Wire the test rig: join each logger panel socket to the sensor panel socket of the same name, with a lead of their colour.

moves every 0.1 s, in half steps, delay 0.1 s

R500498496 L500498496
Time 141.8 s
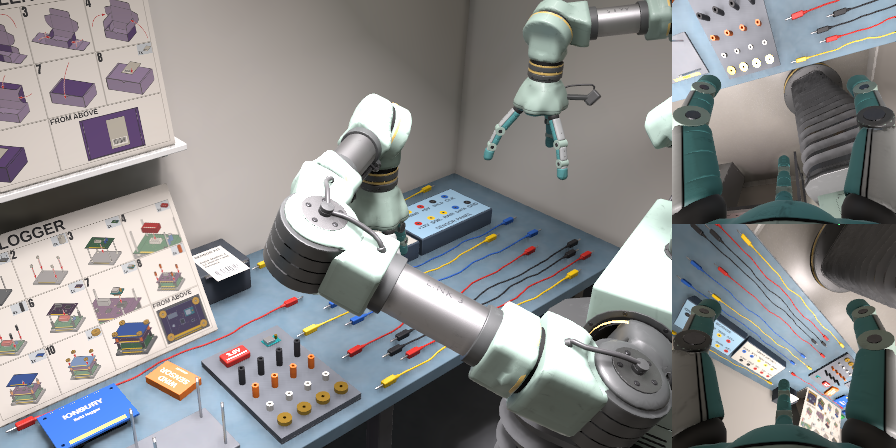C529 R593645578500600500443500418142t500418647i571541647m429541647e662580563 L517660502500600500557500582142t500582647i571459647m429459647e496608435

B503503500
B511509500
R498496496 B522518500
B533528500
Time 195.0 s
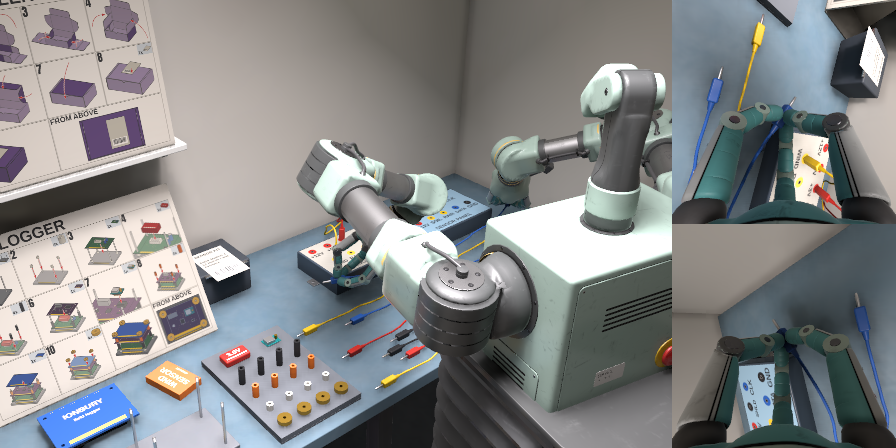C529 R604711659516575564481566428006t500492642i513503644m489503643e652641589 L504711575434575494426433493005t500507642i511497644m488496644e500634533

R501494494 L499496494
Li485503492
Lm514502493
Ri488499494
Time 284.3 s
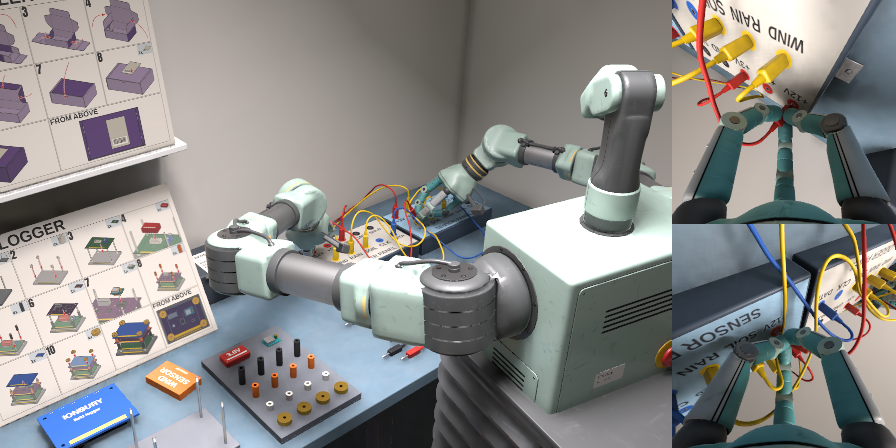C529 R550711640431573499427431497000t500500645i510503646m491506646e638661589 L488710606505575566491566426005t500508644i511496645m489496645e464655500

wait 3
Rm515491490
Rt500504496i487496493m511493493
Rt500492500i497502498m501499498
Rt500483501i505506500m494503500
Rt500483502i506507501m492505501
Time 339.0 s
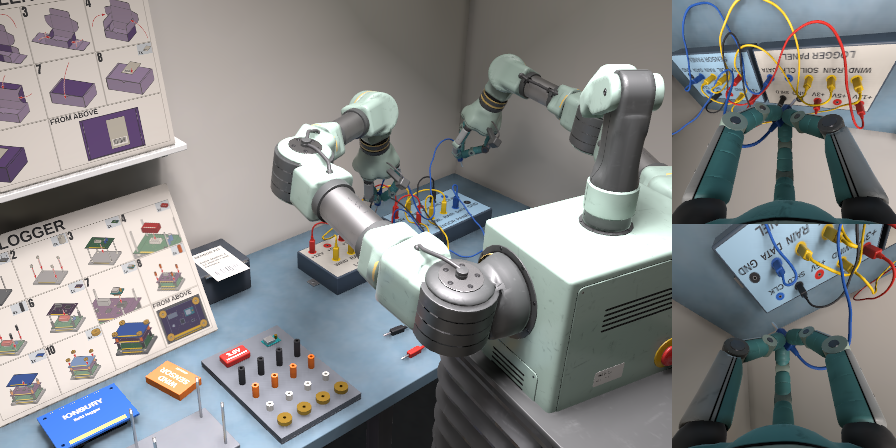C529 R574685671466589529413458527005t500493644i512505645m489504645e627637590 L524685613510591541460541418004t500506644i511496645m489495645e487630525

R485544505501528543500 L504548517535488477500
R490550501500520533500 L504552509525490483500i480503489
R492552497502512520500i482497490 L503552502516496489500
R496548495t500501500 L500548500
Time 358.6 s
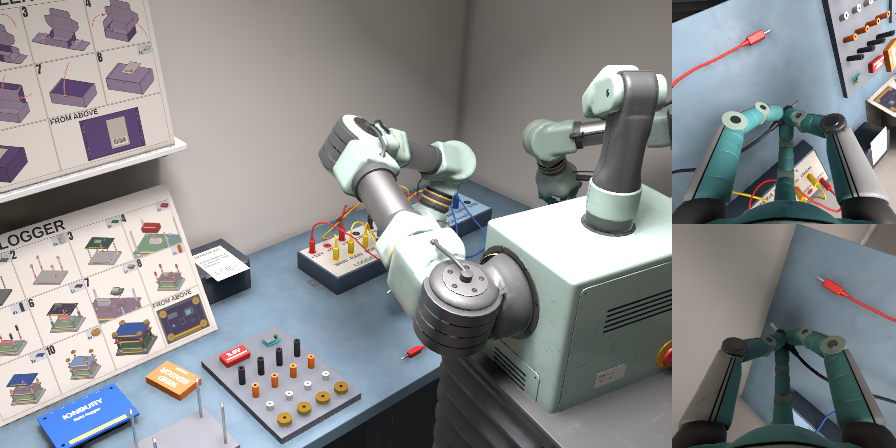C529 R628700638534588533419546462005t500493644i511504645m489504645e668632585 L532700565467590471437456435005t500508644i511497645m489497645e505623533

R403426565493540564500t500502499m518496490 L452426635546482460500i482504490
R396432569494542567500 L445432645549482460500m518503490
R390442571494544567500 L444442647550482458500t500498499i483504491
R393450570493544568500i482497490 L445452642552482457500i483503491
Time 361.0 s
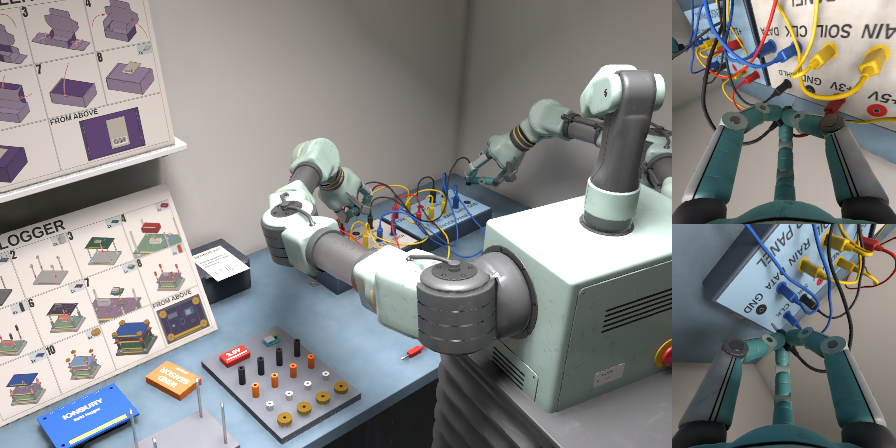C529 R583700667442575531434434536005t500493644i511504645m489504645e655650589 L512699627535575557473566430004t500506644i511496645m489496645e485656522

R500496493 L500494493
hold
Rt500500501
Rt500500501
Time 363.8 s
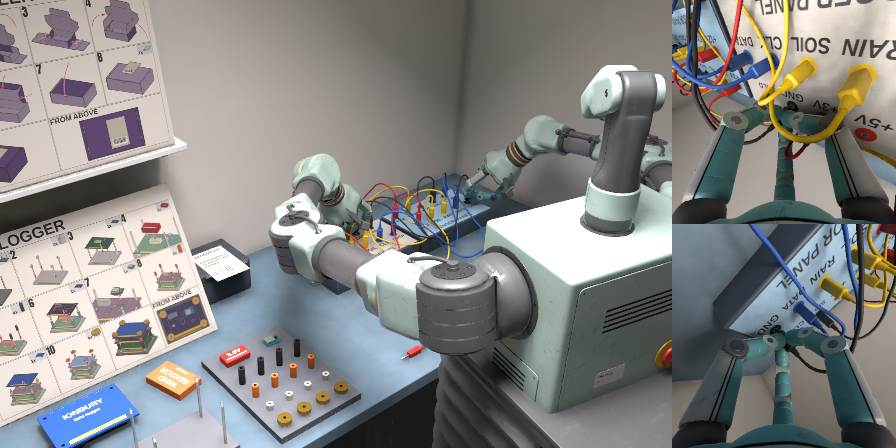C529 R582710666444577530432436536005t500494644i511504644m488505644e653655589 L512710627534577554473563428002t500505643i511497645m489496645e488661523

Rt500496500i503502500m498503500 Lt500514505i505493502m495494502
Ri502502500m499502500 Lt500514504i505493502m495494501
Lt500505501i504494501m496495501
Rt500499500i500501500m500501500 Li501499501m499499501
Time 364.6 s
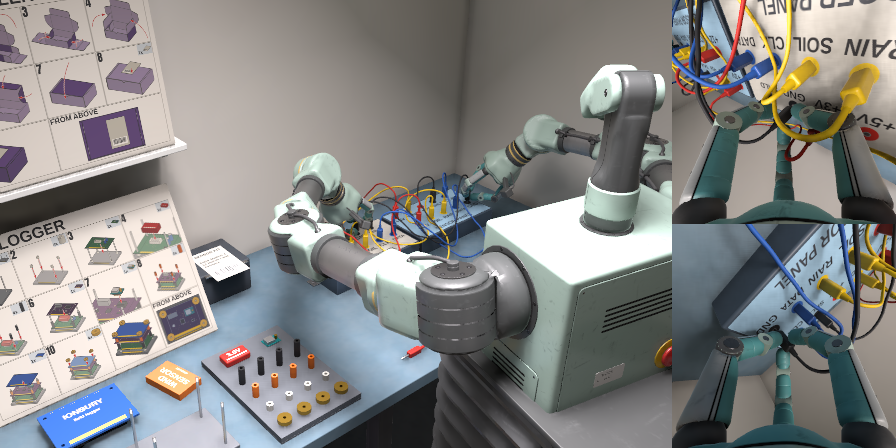C529 R582709666444577530432436536013t500489644i513507645m485508645e654654589 L512709627534577555472564428021t500518647i516490647m484491647e487660523

R501474498t500498501m501500500 L499472497503500507500t500495500i495503500m504503500
R502484497t500496502i501501501m501500501 Lt500494500m505503500
R501488498t500498503i500501502m501500502 L500492496t500494500i495503500
Rt500501502i499500502m502500502 L502498497t500494499i494504499m505503499
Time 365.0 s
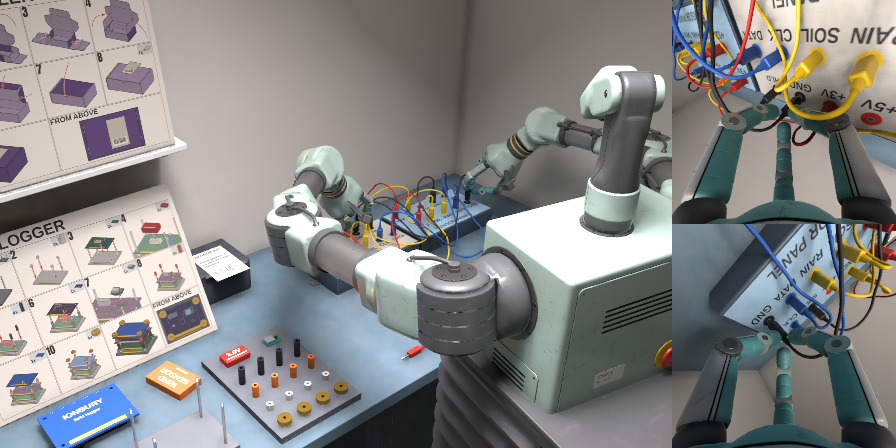C529 R583705666444577530432436536014t500487645i513507645m486508645e654652589 L512705627531577556470564429012t500513647i512493647m487493647e486657523

Ri498499501m503499501 L500502496t500494499i494504499m505503499
Rt500504500i496498500m504498500 L499510494t500499500m505503500
R499500494t500505500i495498500m505497500 L498520492t500499500i498501499m501500500
R500510496m505497500 L499530490t500494497i491505495m508504496
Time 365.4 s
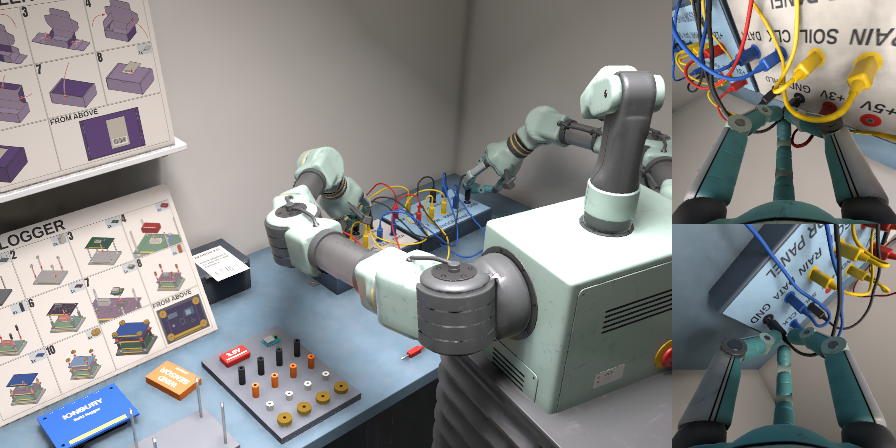C529 R583705666444577530432436536008t500490647i511506647m489506647e654652589 L512706627531577556470564429004t500509647i509495648m491495648e486657523

R501522494t500505500i496498500m505497500e487512502 L497540489
R504532493i499500500m501499499e490514501 L497546489i491506495
R506538494t500505497i491495495m509495494 L495552490
R506546494i493495495m508494495 L497550493
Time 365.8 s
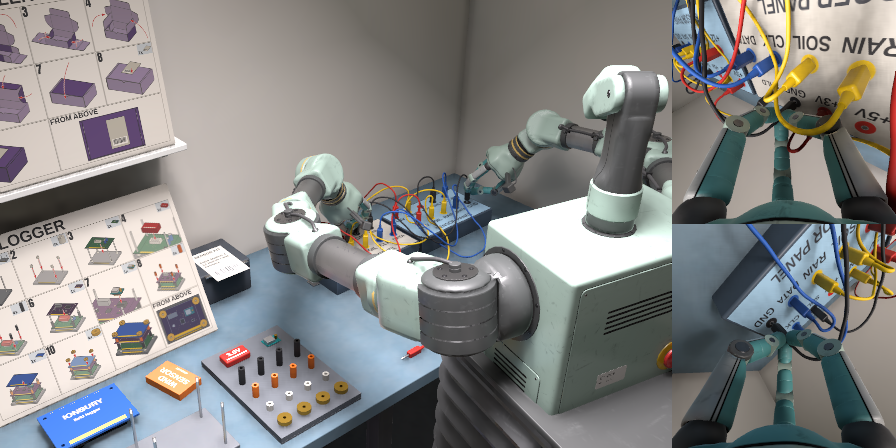C529 R583707666443576531432435536003t500494647i509507647m491507648e654653589 L511708626531576558470565430003t500504644i509492647m491491647e485659522

R505550496 L498540496m508509495
R505546496t500501499
hold
hold
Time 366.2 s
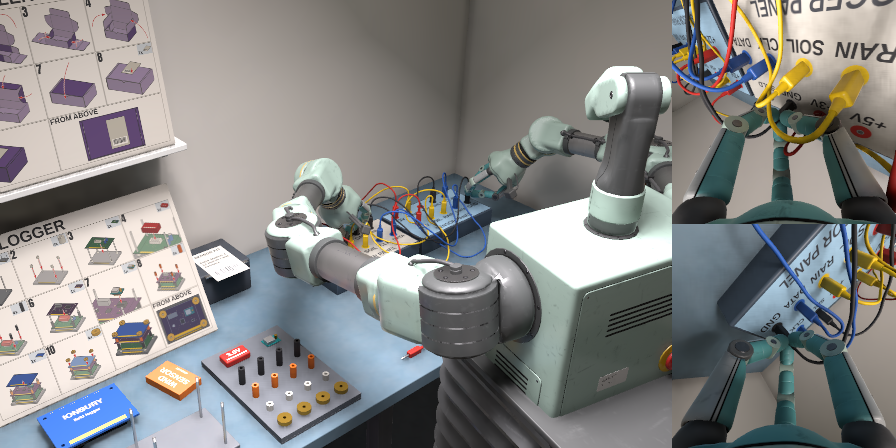C529 R584709665442575532434434535004t500497644i509509647m490510648e654655588 L511709625532575558471566431005t500503644i509491647m491489647e486661522

hold
R496520500t500498501i494493497m507492496 L502522501t500501500i492508495m507508496
R493506500t500492501i500496498m501495497 L502506504t500508502i499505498m501505498
R489494503t500485503i506500500m495499499 L503496507t500515503i506500499m495501499
R490486501t500484502i509502500m492501499 L504488505t500516503i508498500m492499500
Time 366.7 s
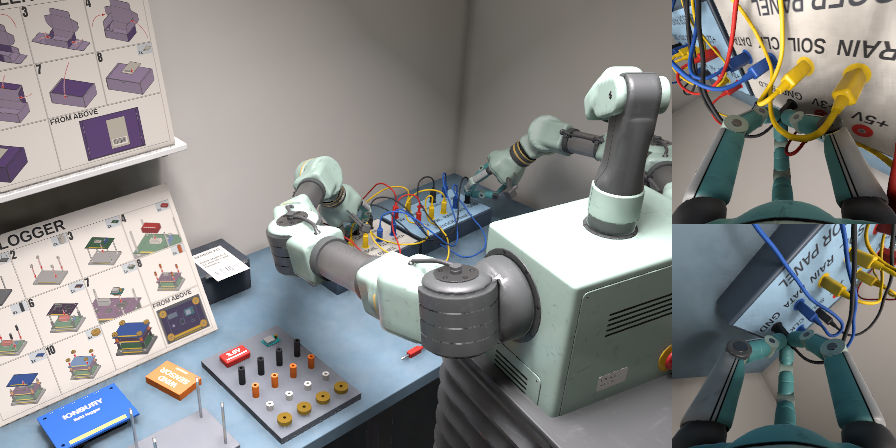C529 R584709666443576531433435536006t500493645i509508646m490509646e654655588 L511709626531576557471565430006t500507645i510492647m491491646e486660522

R492480497i509503501m491502501 L503484502i509496500m490498501
R499472494m493502501 L505474496i507497500
R505456489i502501500m497501500 L506458487t500501500i503499500m497500500
R510440485501498498500 L507442478499500502500
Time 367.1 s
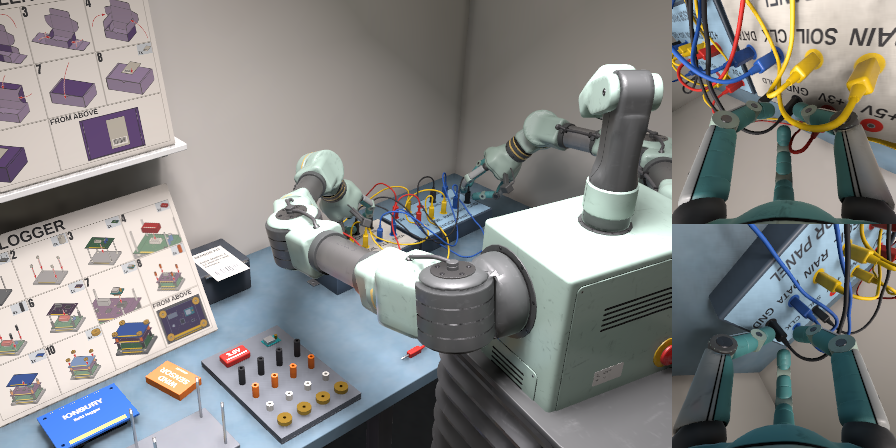C529 R583706666444577530432436536026t500479646i518510646m481510647e654652589 L512706627531577556470564429027t500521647i519489646m481489647e486657523

R514430478501492487500m501500500 L510432469490502508500i499501500
R522432472501484472500 L518432457481506516500
R532438461501476461500 L529438438471512524500
R542448448501472453500e498436499 L537446417466514528500
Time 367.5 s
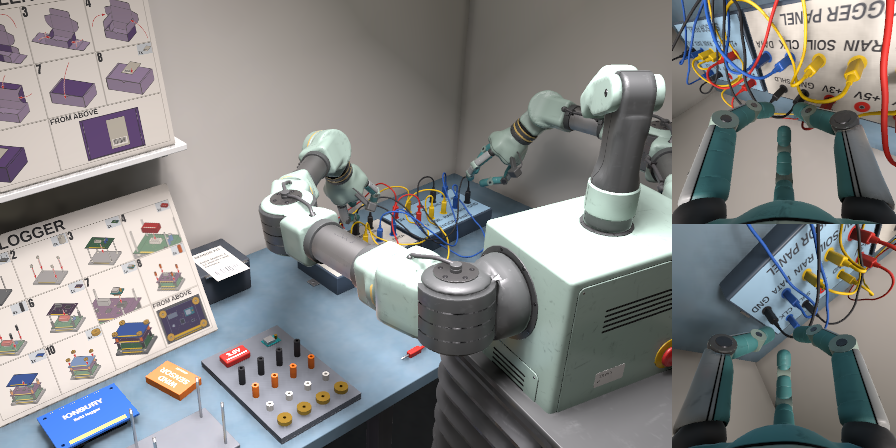C529 R586695662452584527422446530026t500479647i518510646m482510647e656643589 L515695620526584548463554425026t500521647i518490646m482490646e484647522

R556458433502470447500 L547458398461514532500e510416506
R565468422503468443500 L553470380457514535500e516416508
R574484414502466440500 L560484365453516537500e526420511
R579498410501464437500 L565498354452518539500e534426514
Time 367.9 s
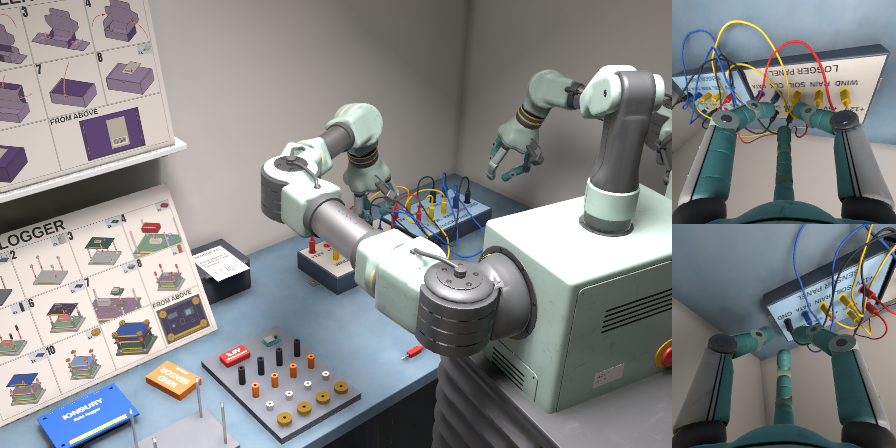C529 R596689652473594522406470515026t500479646i518510646m482510647e660635588 L522690604513595528450531419025t500521647i518490646m482490646e484636523

R584514406501462437500 L566514348451518538500
R584524404502462436500 L567526346450518539500
R584536406502462436500 L566538348450518539500
R579546410501462434500 L563546353450518539500
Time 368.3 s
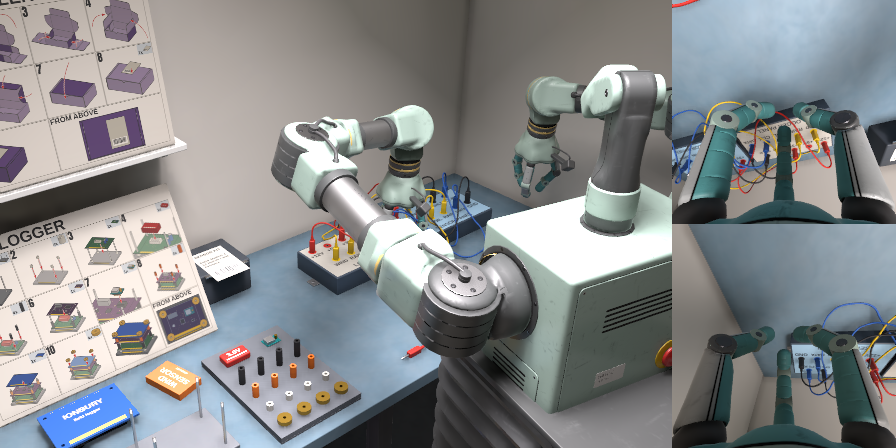C529 R612692636505598522401507493026t500479647i518510646m482510647e667628585 L533693577491600499438494421025t500521647i518490646m482490646e490623525

R574556419500464436500 L557556363452516539500
R567560426500464439500 L550562378453516537500
R557564439503466443500 L542566394457514535500
R549566448502468447500 L533566412459514531500
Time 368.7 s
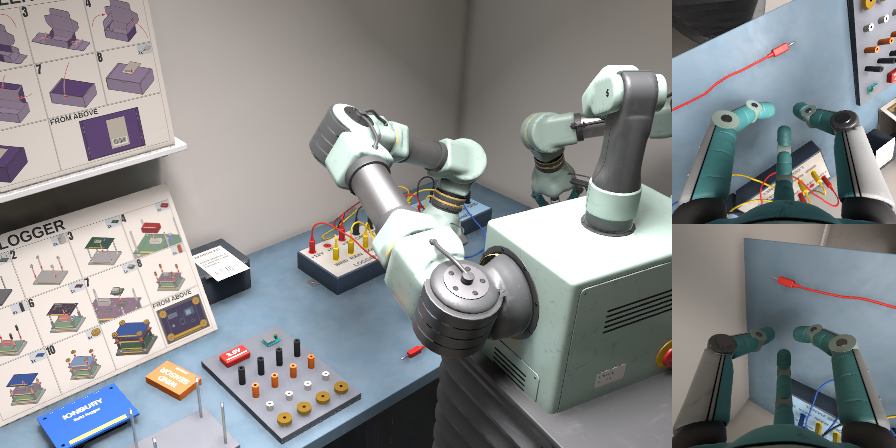C529 R626702623536589527414543472026t500479647i518510646m482510647e669628584 L542702554467591474437459435025t500521647i518490646m482490646e505619532

R538564462502472452500 L523564432464512527500
R527558472501476461500 L515560450469510523500e568570531
R515538483500486474500 L507542469481506516500e539564520
R506520490 L503522483490504508500e511548509
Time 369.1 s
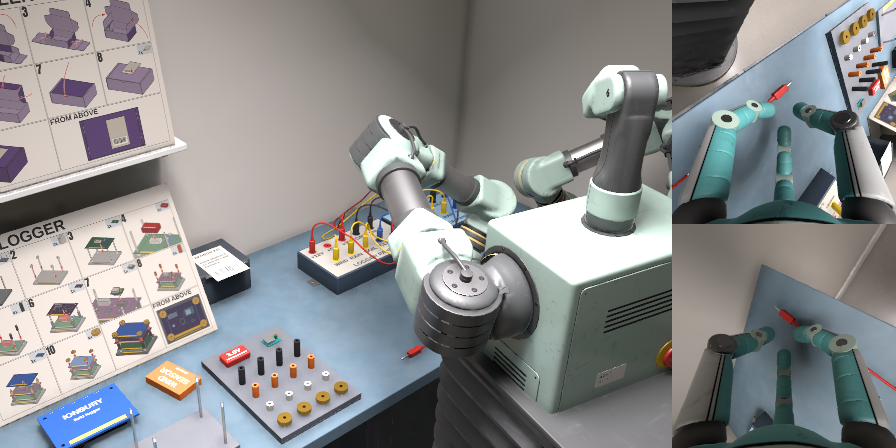C529 R633713617553577536435564459026t500479646i518510646m482510647e663632587 L545713542451577459442436450025t500521647i518490646m482490646e521626539

R503504495500498496500 Le501520503
hold
hold
hold
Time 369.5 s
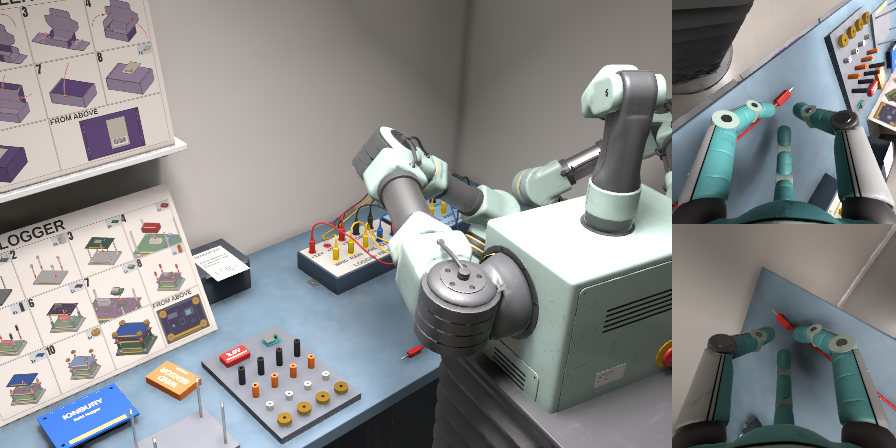C529 R634715617555575537438567458026t500479646i518510646m482510647e661634587 L545715541449575458442434452025t500521647i518490646m482490646e523632540

L499500497
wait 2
L498498496
R498496499 L497500498
hold
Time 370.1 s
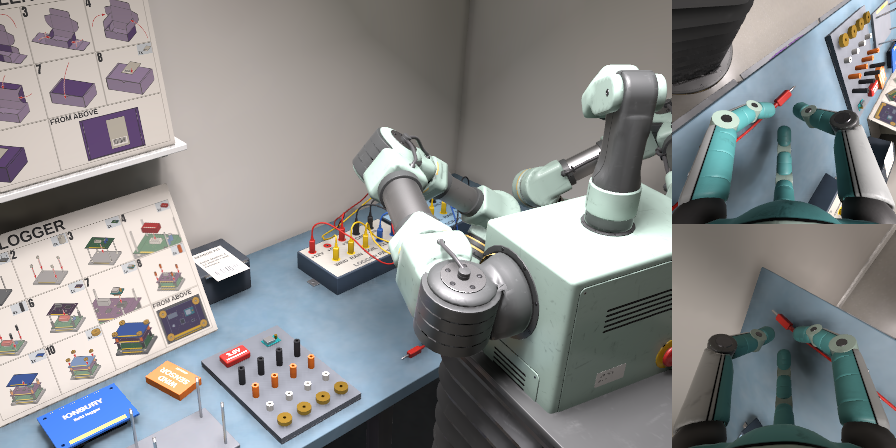C529 R634715617555575537438566458026t500479646i518510646m482510647e661634587 L545715541449575458442434452025t500521647i518490646m482490646e523632540

hold
L499498497
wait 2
R525510513 L479508477
R549524528 L462518462
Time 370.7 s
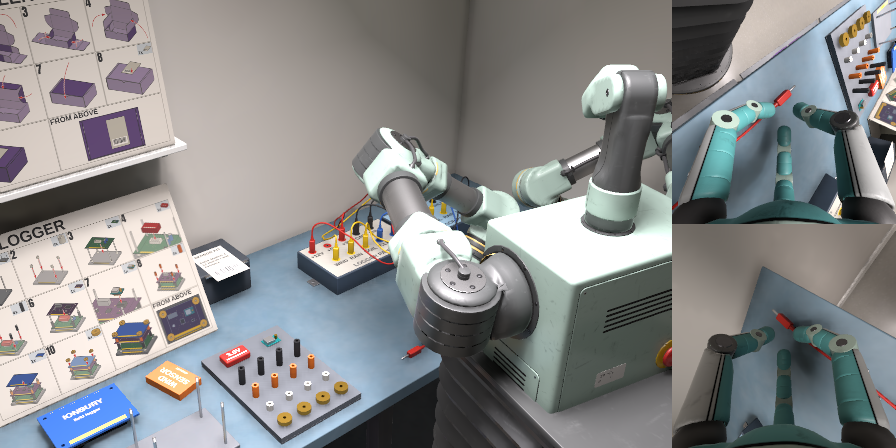C529 R634715617555575537438566458026t500479646i518510646m482510647e661634587 L545715541449575458442434452025t500521647i518490646m482490646e522632540

R551538527 L459532460
R531540515 L477538476
R510534504 L490534489
R500526500 L498528496
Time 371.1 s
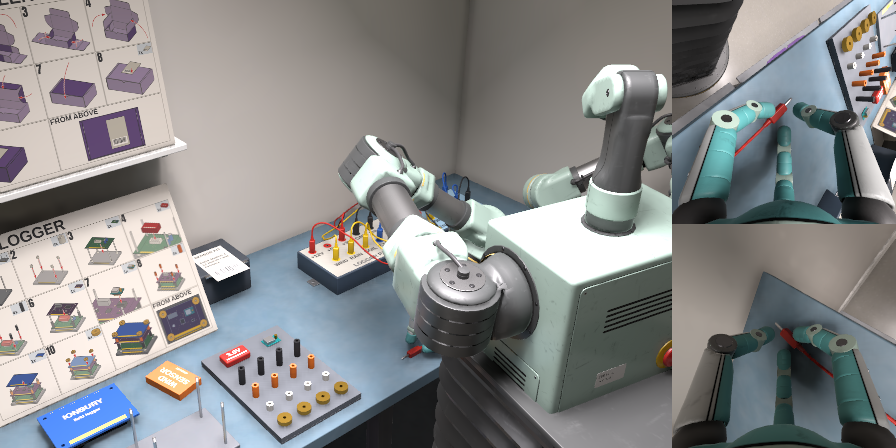C529 R641721621555575537438566458026t500479646i518510646m482510647e667639586 L540721536449575458442434452025t500521647i518490646m482490646e517635539

R496518495 L500518500
R494512494t500504500i497499500m503499500 L503514499t500495499i497501500m503502500
R497510493t500505500i496501501m504500501 L503510499t500494500i496500501m504500501
hold
